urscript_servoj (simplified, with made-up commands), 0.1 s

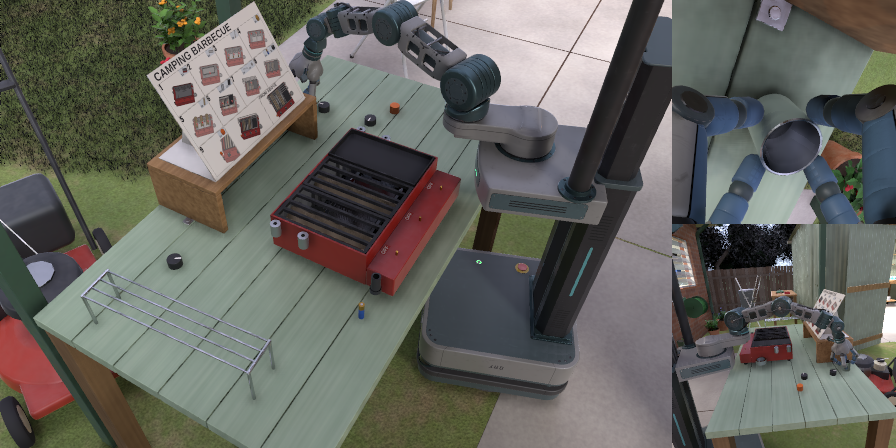R joints 1 34 69 50 -18 45 20, 756 -279 49, 34 3 -94, 71 -66 24, 52, tips 0 -35 157, 37 0 158, 0 36 158, -35 0 158. Torso joints 583. Base. Camera 294 1326 1167, 14 -68 -72, -98 -19 -1
servoj([0.0149, 0.6013, 1.1957, 0.8675, -0.3127, 0.7790, 0.3505])
rq_move(172)
set_thumb([0.000, -0.035, 0.157])
set_index([0.037, 0.000, 0.158])
set_middle([0.000, 0.036, 0.158])
set_ring([-0.035, 0.000, 0.158])
set_torso([0.583])
set_base([0.000, 0.000, 0.0000])

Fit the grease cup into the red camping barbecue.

rq_move(176)
set_thumb([0.000, -0.030, 0.157])
set_index([0.039, 0.000, 0.158])
set_middle([0.000, 0.038, 0.158])
set_ring([-0.030, 0.000, 0.158])
set_base([0.000, 0.000, -0.0001])
